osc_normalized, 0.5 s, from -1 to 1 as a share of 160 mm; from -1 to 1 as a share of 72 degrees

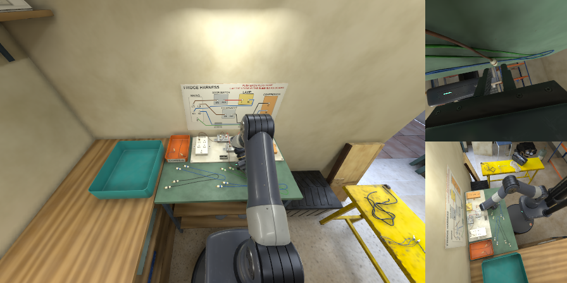R 425 -66 30, -74 -36 -57, 43 -90 1, 22. Base. Head 0 45. Camera 23 153 728, 71 0 -71, 0 -100 0

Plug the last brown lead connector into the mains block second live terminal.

[-0.004, -0.004, -0.073, 0.003, -0.002, 0.003, 0.59, 0.000, 0.000, 0.000, 0.000, 0.000]
